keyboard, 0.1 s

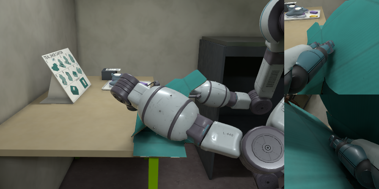R 126 496 1124, -27 92 -28, -63 -39 -67, 35, tips 72 128 92, 38 177 120, 6 189 126. L 56 403 893, 46 89 3, 12 -2 -99, 38, tips 72 -128 92, 37 -180 115, 6 -192 122. Base. Camera 1217, 0 29 96, 100 -1 0

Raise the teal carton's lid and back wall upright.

R> x15 index -2 1 0 L> d1 f2 w2 e1 x15 middle 0 1 0
